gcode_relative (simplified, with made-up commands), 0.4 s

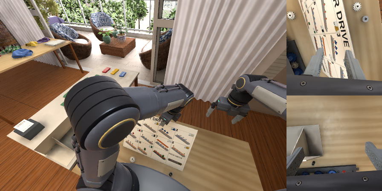R 481 -239 1121, 0 0 -100, 0 -100 0, 110. L 382 26 1090, 5 15 -99, 93 -36 0, 38. Base. Camera 49 27 1598, 66 25 -71, 35 -94 0

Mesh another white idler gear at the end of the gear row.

T2 G91 G1 X70.1 Y46.2 Z-13.7 A-7.1 B2.9 C-8.5 S37.8
